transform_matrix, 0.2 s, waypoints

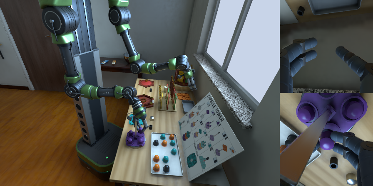R 492 -126 74, 13 -3 -99, -96 24 -14, 18, tips 0 -19 145, 12 15 146, -12 17 147. L 667 324 213, 49 9 -86, -17 99 0, 31, tips 0 24 146, 12 -23 147, -12 -23 147. Base. Camera 809 -675 722, -44 73 -53, 85 53 3
right matrix: -0.238 -0.962 0.134 0.492 -0.971 0.236 -0.031 -0.126 -0.001 -0.137 -0.991 0.074; gripper: 0.018; thumb: 0.000 -0.019 0.145; index: 0.012 0.015 0.146; middle: -0.012 0.017 0.147
left matrix: -0.852 -0.172 0.494 0.667 -0.148 0.985 0.088 0.324 -0.502 0.002 -0.865 0.213; gripper: 0.031; thumb: 0.000 0.024 0.146; index: 0.012 -0.023 0.147; middle: -0.012 -0.023 0.147
base: 0.000 0.000 0.000

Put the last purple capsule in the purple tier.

right matrix: -0.238 -0.964 0.119 0.491 -0.971 0.236 -0.030 -0.125 0.001 -0.123 -0.992 0.068; gripper: 0.003; thumb: 0.000 -0.016 0.144; index: 0.012 0.013 0.145; middle: -0.012 0.012 0.146
left matrix: -0.852 -0.172 0.494 0.667 -0.148 0.985 0.088 0.324 -0.501 0.002 -0.865 0.213; thumb: 0.000 0.025 0.146; index: 0.012 -0.024 0.147; middle: -0.012 -0.024 0.147
